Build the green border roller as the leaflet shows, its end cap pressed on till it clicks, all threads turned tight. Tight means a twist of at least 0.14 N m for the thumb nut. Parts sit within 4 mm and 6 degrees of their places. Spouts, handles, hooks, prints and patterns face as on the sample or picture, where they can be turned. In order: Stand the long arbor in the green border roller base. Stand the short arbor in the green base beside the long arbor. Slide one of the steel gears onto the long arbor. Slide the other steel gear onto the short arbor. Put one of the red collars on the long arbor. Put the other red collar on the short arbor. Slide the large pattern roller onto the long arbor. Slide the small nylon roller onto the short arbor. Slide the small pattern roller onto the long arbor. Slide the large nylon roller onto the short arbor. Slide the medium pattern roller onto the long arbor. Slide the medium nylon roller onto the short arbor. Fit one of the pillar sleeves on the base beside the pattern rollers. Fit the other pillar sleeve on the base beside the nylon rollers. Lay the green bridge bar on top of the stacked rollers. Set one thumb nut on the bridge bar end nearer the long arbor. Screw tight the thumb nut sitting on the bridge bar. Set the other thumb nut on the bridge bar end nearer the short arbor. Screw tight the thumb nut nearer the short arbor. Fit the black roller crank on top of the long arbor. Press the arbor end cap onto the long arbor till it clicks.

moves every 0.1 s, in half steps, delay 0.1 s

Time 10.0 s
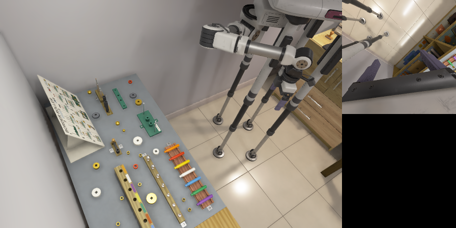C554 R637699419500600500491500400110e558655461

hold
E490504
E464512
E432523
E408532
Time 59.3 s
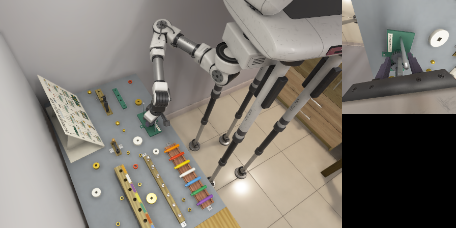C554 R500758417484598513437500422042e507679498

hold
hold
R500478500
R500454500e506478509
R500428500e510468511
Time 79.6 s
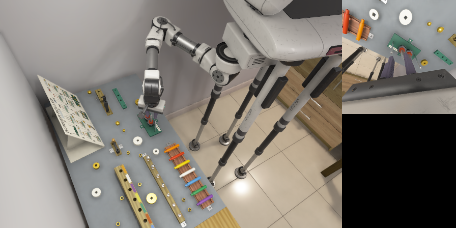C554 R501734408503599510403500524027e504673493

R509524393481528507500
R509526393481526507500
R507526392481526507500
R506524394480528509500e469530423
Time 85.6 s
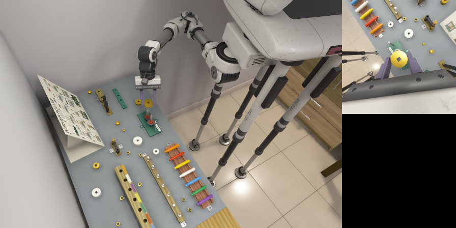C554 R496728423508590458402501482044e540681524

R498518508
R499510502
R500506500
hold
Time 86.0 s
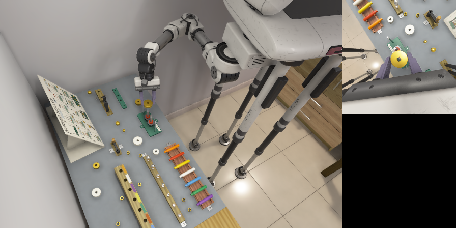C554 R495731424509590458402501481044e541683524

hold
hold
R500508500
R500518500
R500526500500502500500
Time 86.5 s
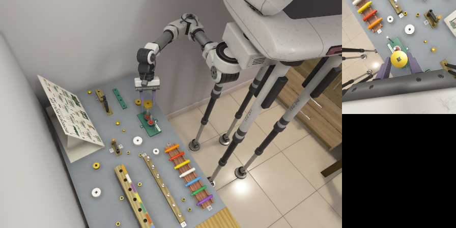C554 R495732424509590458402501481044e541683524

R499528502
R500524500
R500518500
R500510500
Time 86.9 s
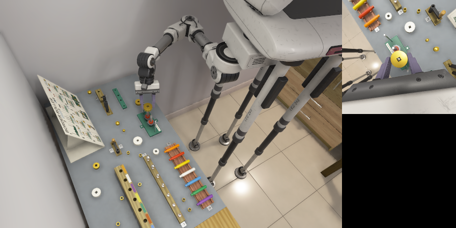C554 R495737424508590458402501482044e541686524

R500504500
hold
hold
hold
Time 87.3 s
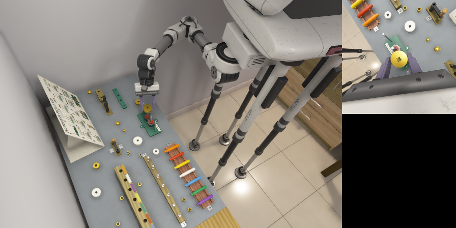C554 R495739424508590458402501482044e541687524

R501500503
R501502503
R500504500
R500506500
R500508500
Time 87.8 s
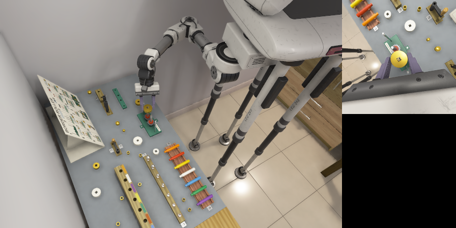C554 R495740424508590458402501482044e541687524

R500508500
hold
hold
hold
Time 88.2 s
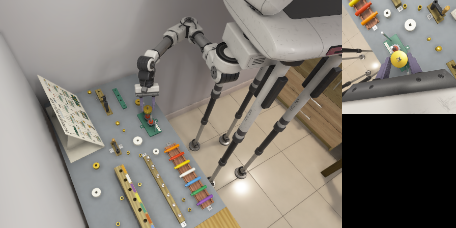C554 R495742424508590458402501482044e541688524

R500506500
R500516500
R500528500
R500534500
R500538500
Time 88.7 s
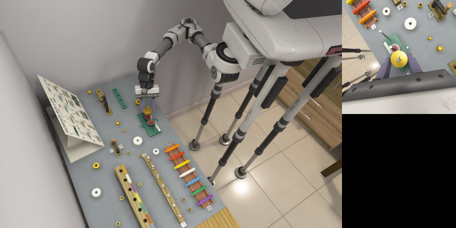C554 R495746424508590458402501482044e541691524

R502536501
R502526501
R500514500
R499506502
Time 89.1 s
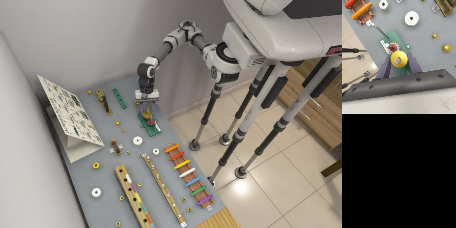C554 R495753424508590458402501482044e542693523

hold
hold
hold
R500500500500498500510
R500500500500498500505
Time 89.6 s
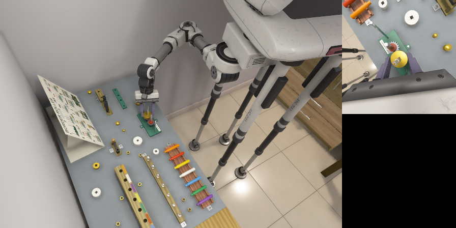C554 R495753424508590458402501482044e542694523

hold
hold
hold
hold
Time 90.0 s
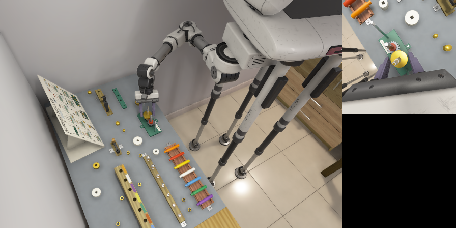C554 R495754424509590458402501481049e542694523

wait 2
R500476500
R500452500
R501426498
R502410492502500501488e491460499
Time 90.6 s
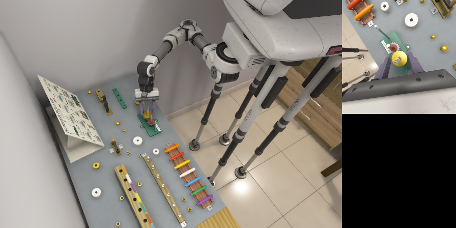C554 R495748424509590458402501481049e541691524

R512420465509492501500
R521444435517484503500
R526480415522480506500
R526508406524478507500
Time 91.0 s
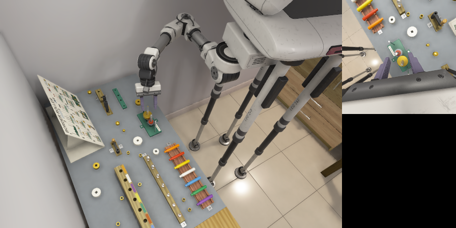C554 R498732417509593465403501476048e532680519

R527520404525478508500
R527522404524478510500
R527524404523478512500
R524530410521478512500
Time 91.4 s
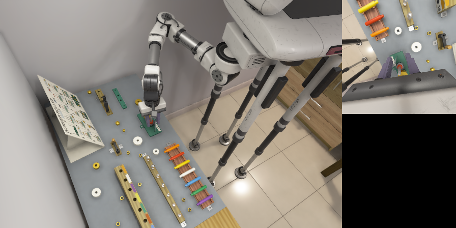C554 R505736394507599487409501458037e501667488

R521554426517482510500
R515574448512488507500
R508572472505494503500
R502556492
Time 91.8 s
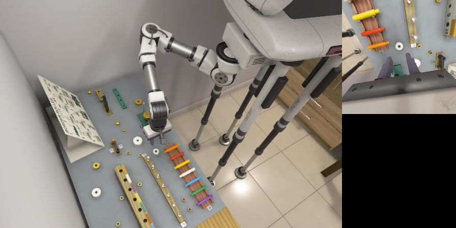C554 R508747381501600499414501448037e493668468

R500536500
R500522500
R500512500
hold
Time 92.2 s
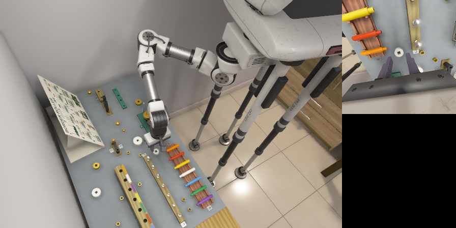C554 R509756380501600500415501448037e491673466

R500502500
hold
R500500500
hold
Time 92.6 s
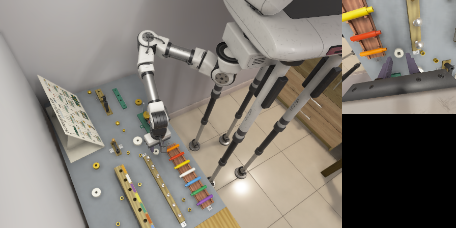C554 R509757380501600499415500448037e491673466

R500502500
R500518500
R500534500
R499538502
R500534500
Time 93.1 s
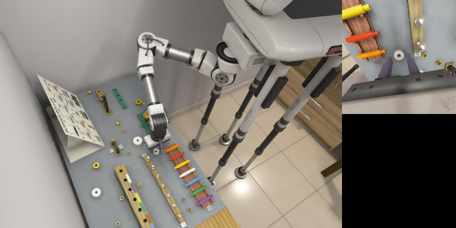C554 R508762380501600499415500448037e491676465

R502524501
R500514500500500500463
R499508502
R500504500
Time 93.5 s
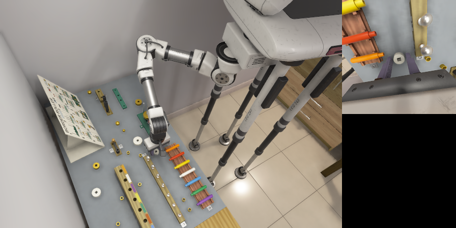C554 R509766380501600499415501448036e490679464

R500502500
hold
hold
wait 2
R500482500
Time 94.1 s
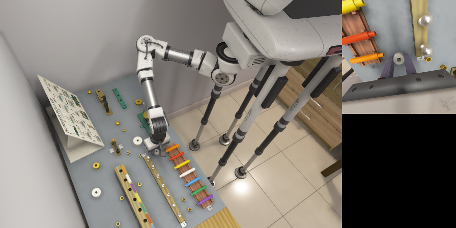C554 R509766380501600499415501448027e490679464

R500458500
R500430500e506466513
R501412503
R495408520
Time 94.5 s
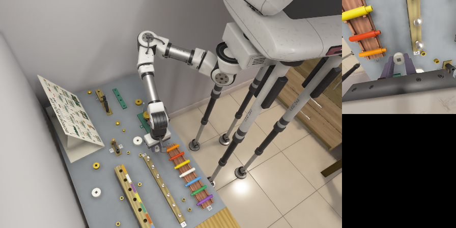C554 R509755380501600499415500448027e491674466

R490414540
R486436566
R481458585
R479470593500502500500
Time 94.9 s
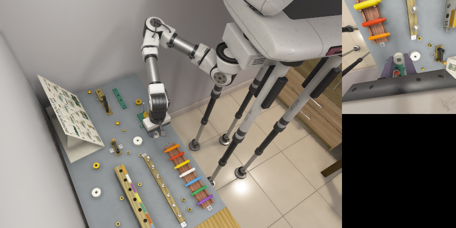C554 R506739391501600499415500448027e497664477

R478476594
R478482594
R480488586503502499500
R485508559
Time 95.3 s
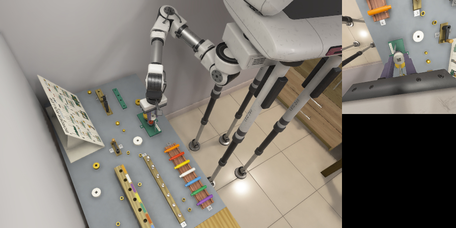C554 R501734411501600499414500449027e511661498

R491524530
R497526510
R501518503
R500510500
